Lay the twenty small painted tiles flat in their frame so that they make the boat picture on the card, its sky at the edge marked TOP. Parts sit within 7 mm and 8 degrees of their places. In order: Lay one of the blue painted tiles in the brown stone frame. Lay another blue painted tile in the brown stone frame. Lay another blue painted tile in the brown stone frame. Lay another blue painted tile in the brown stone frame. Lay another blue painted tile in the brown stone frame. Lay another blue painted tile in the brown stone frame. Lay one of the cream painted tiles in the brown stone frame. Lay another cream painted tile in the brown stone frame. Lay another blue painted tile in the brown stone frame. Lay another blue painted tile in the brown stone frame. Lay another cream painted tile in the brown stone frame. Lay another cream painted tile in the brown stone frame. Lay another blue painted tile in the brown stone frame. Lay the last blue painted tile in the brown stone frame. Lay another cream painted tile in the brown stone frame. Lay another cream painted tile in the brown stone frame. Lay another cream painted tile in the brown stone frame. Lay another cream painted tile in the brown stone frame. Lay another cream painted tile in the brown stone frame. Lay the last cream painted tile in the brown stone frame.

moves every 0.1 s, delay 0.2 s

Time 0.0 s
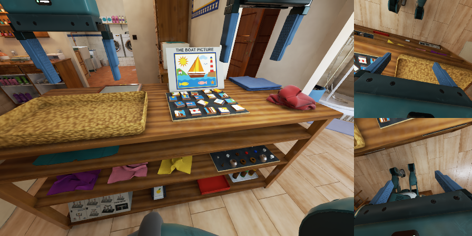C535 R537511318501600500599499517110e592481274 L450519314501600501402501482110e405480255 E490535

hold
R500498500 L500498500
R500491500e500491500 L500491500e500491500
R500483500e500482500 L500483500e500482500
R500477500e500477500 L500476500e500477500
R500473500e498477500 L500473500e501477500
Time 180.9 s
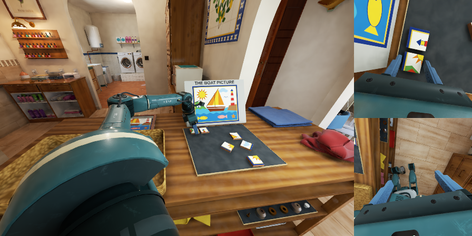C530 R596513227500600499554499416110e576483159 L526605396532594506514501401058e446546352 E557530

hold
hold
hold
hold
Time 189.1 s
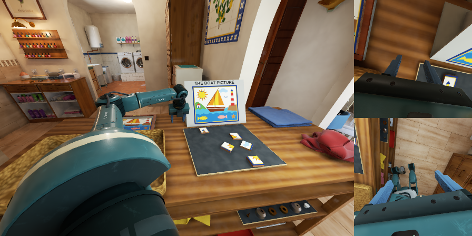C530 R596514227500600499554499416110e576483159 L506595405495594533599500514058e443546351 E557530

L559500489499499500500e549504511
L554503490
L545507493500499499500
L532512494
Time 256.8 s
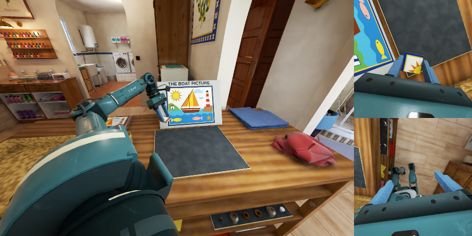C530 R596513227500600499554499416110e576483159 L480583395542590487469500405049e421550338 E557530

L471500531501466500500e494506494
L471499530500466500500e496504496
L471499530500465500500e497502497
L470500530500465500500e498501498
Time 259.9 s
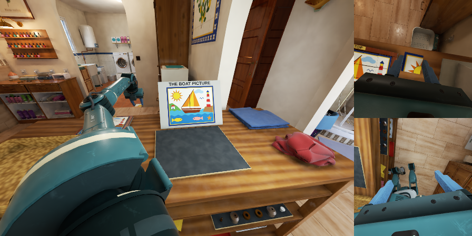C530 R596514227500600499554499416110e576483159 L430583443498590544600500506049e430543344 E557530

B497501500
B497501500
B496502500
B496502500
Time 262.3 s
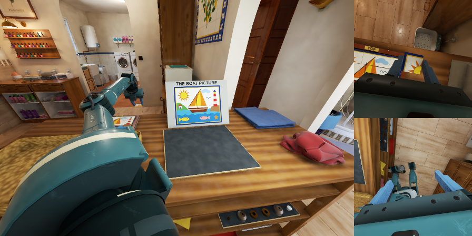C530 R596514227500600499554499416110e576483159 L430583443498590544600500506049e429543344 E557530

B496502500
B496502500
B496501500
B496501500
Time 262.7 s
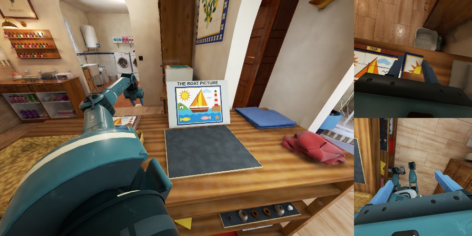C530 R596514227500600499554499416110e576483159 L430583443498590544600500506049e429543344 E557530

B497501500
B497502500
B498502500
B498501500
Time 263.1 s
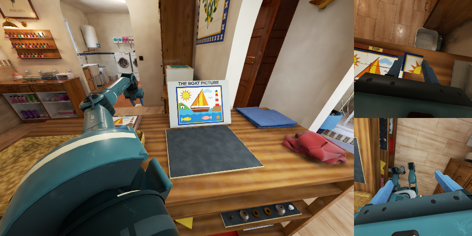C530 R596513227500600499554499416110e576483159 L430583443498590544600500506049e429543344 E557530

B498500500
B498500500
B498501500
hold
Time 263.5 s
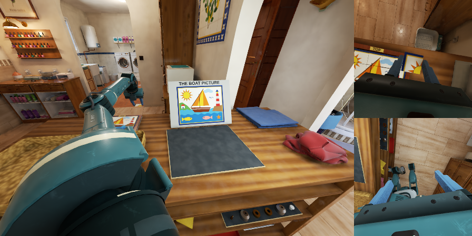C530 R596514227500600499554499416110e576483159 L430583443498590544600500506049e429543344 E557530

hold
hold
B496502500
B486506501
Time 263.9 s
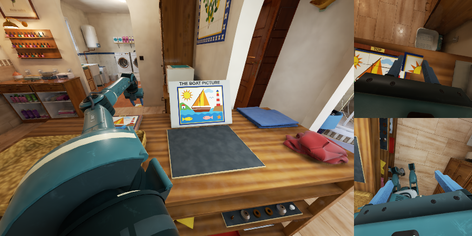C530 R596513227500600499554499416110e576483159 L430583443498590544600500506049e430543344 E557530

B474511501
B462517500
B453521500
B446524501
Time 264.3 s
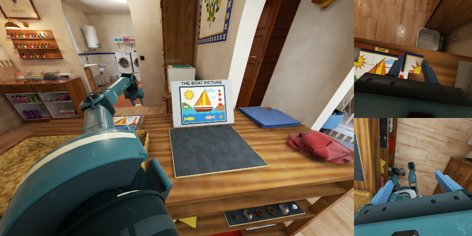C530 R596514227500600499554499416110e573483158 L430583443497590544600500506049e427543344 E557530

B443525501
B441526501
B443525500
B448523501
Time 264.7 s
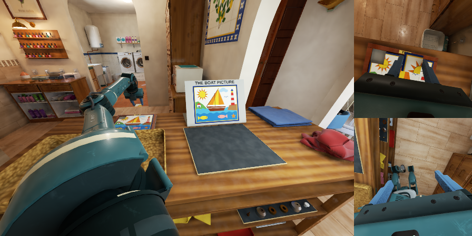C530 R596514227500600499554499416110e573483158 L430583443498590544600500506049e426543343 E557530

B455520501
B464516501
B475511500
B488506500
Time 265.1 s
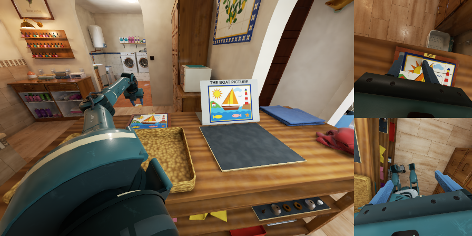C530 R596513227500600499554499416110e575483158 L430583443498590544600500506049e428543344 E557530

hold
hold
hold
hold
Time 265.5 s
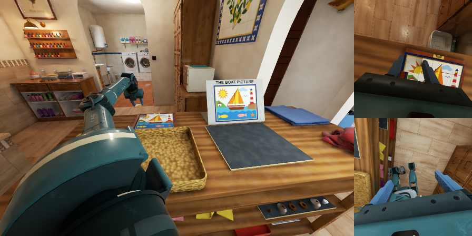C530 R596514227500600499554499416110e576483159 L430583443498590544600500506049e430543344 E557530

hold
hold
L502503501
L503508501
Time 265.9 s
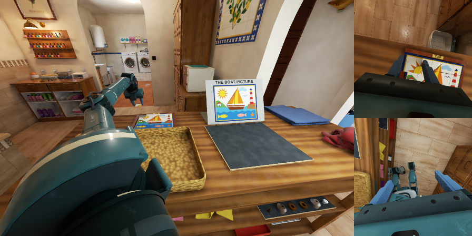C530 R596514227500600499554499416110e576483159 L430583443498590544600500506049e430543344 E557530

L503518501
L501528500
L500532500
L501530500
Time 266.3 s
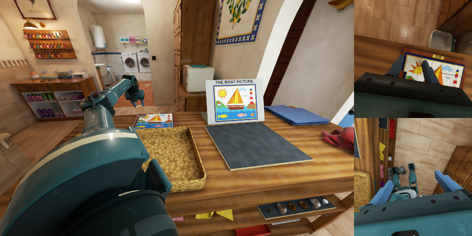C530 R596514227500600499554499416110e576483159 L431588443497590544600500506049e429544344 E557530

L501522500
L500514500
hold
L500501500
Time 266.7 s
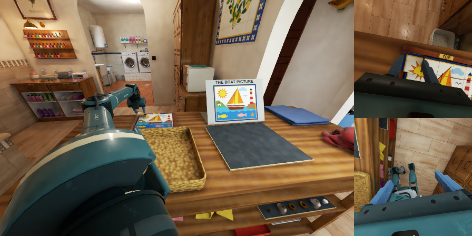C530 R596513227500600499554499416110e576483159 L431599443497590544600500506049e430544344 E557530

hold
L500500500
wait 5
L501500500
hold
L501500500
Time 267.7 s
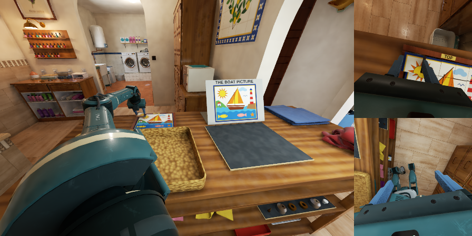C530 R596514227500600499554499416110e576483159 L431600443498590544600500506049e430544344 E557530

hold
hold
L501501500
L503502501
L506502501
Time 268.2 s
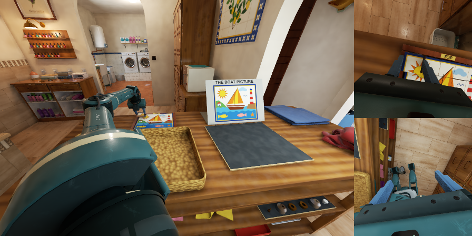C530 R596514227500600499554499416110e576483159 L431601443498590544600500506049e430544344 E557530

L506503502500500501500
L505504501
L503504501
L501504500
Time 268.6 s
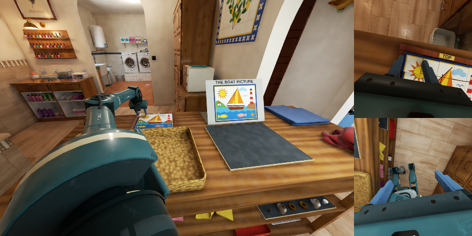C530 R596514227500600499554499416110e576483159 L433602444497590544600501506049e431544345 E557530

L500503500
L501502500
L502501500
L502500499
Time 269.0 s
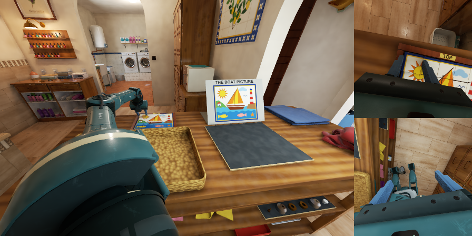C530 R596513227500600499554499416110e576483159 L434603444497590544600501506049e432544345 E557530

hold
hold
hold
hold
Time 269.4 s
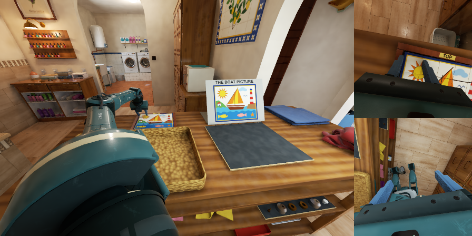C530 R596513227500600499554499416110e576483159 L434603443497590544600501506049e431544345 E557530

L501500500500500500510
L501500500500500500509
L500500500
hold
L499497500500500500540
L500492500500500499540
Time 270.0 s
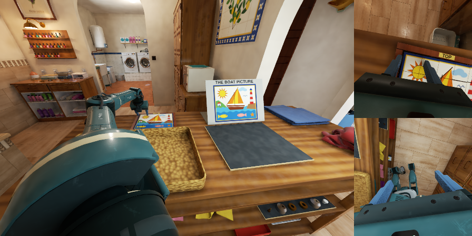C530 R596514227500600499554499416110e576483159 L434603444497590544600501506058e431544345 E557530

L500483500500500499540
L500473499501500500538
L501461498
L502450497500500500500
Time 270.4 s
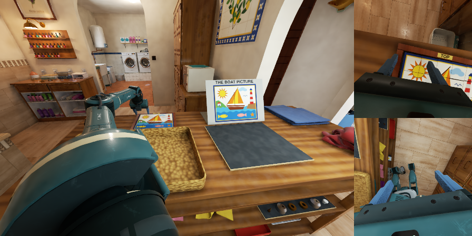C530 R596514227500600499554499416110e576483159 L434598444498590544600500506086e430544344 E557530

L505444494
L508441491
L513446485
L520455478
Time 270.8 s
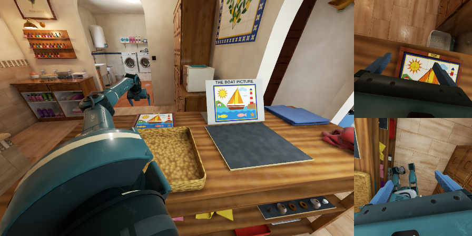C530 R596514227500600499554499416110e576483159 L436577442498589545600500505110e430543344 E557530

L524470473
Re500500500 L526485472e490508493
L521498477
L514505486
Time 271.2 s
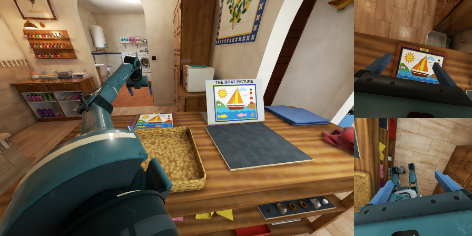C530 R596514227500600499554499416110e576483159 L445560432498589545600500506110e426544342 E557530

L507506493
hold
hold
L500501500
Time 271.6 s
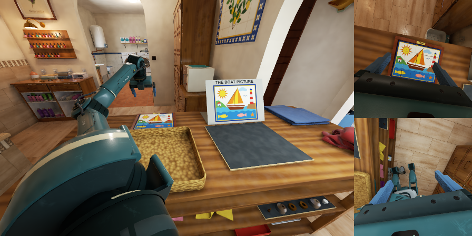C530 R596513227500600499554499416110e576483159 L450561427498589545600500506110e425545340 E557530

hold
hold
hold
hold
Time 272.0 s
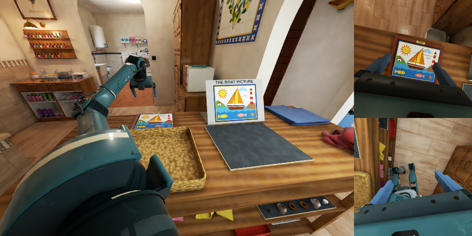C530 R596513227500600499554499416110e576483159 L450562427498589545600500505110e425545340 E557530

hold
hold
hold
hold
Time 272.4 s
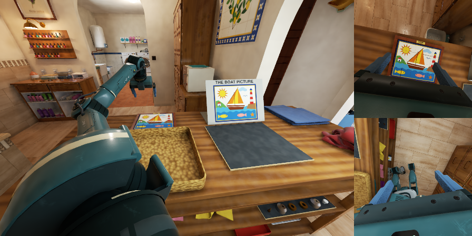C530 R596513227500600499554499416110e576483159 L450562427498589545600500505110e425545340 E557530

done
